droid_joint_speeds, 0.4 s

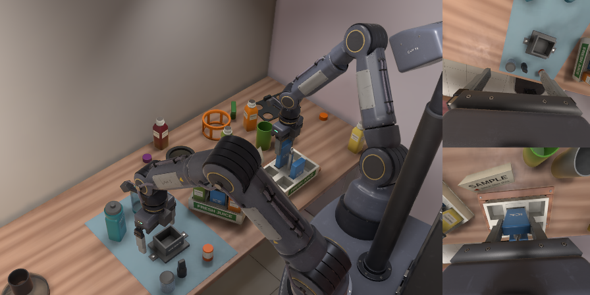R joints 19 34 -2 108 -32 35 18, 421 -334 888, -1 0 -100, -20 -98 0, 54. L joints -6 37 -13 94 -16 49 6, 498 252 961, 0 0 -100, 0 -100 0, 110. Torso joints 576. Base. Camera -95 878 2092, 39 -61 -68, -82 -57 4

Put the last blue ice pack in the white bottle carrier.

[0.00, 0.17, -0.07, -0.02, -0.06, -0.16, 0.05, 0.55, 0.00, 0.00, 0.00, 0.00, 0.00, 0.00, 0.00, 0.00, 0.000, 0.000, 0.000, 0.000]
